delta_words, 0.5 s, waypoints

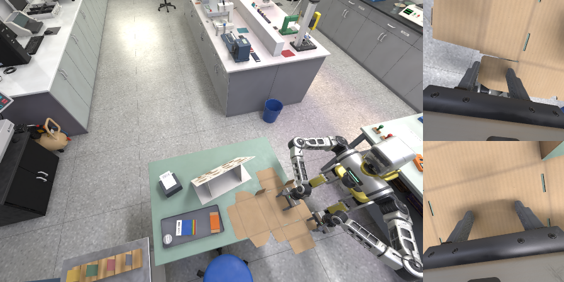R 450 1224 321, -37 92 -12, -30 0 95, 80. L 610 1224 185, -27 96 -2, -30 -7 95, 51. Base. Camera 1241, -1 83 55, 100 1 0

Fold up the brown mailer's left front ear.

R right 1 down 13 near 1 tipright 1 open 1 L left 5 up 40 away 13 tipaway 5 tipleft 2 close 2 B500500499
